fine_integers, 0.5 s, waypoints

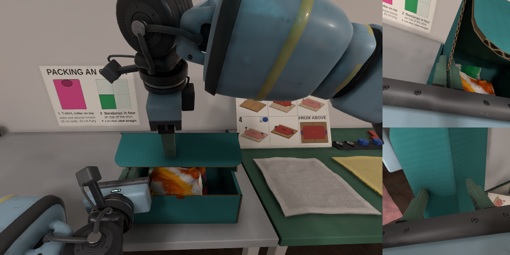R 563 42 233, 37 2 -93, 93 6 37, 70. L 595 143 131, 100 7 -3, 7 -99 9, 3. Base. Head 0 24. Camera 251 0 391, 91 0 -41, 0 -100 0
56304,4200,23340,19568,20748,3922,7025,59499,14298,13135,22332,1776,21835,268,0,0,0,2,4194

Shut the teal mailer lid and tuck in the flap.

56457,4355,22680,19646,20264,4104,7027,59434,14660,13188,22394,901,21965,418,-18,-1,-1,2,4195
